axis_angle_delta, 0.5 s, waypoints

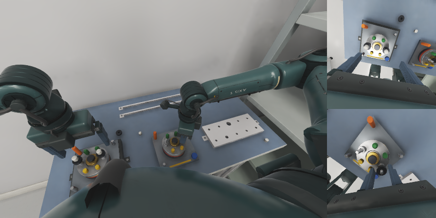R 327 -181 88, 0 1 -100, 85 -53 0, 37. L 330 134 189, 0 -1 -100, -1 -100 1, 107. Base. Camera 104 -25 531, 64 -21 -74, -32 -95 0

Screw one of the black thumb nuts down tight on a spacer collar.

right position: 0.0 0.0 0.0; rotation: 0.00 0.00 1.00 6.5; gripper: 0.0
left position: 0.0 -0.1 0.0; rotation: -0.36 0.89 0.27 0.4
base: 0.0 0.0 0.0
